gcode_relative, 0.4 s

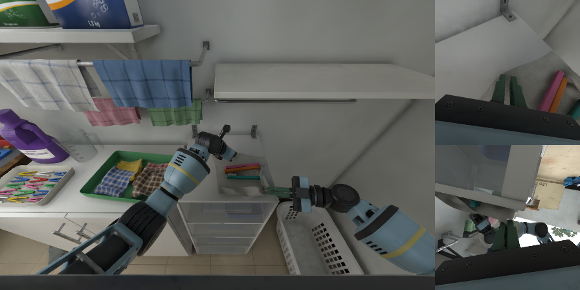R 424 -192 917, 26 94 -24, -89 14 -43, 3. L 631 -72 897, 44 -51 -74, -76 -65 0, 11. Base. Head 0 43. Camera 152 0 1397, 73 0 -68, 0 -100 0

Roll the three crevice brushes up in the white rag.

T1 G91 G1 X-3.0 Y-2.1 Z-1.9 A3.1 B-12.2 C3.5 S0.0
T2 G91 G1 X0.0 Y0.0 Z0.0 A0.0 B0.0 C0.0 S10.9
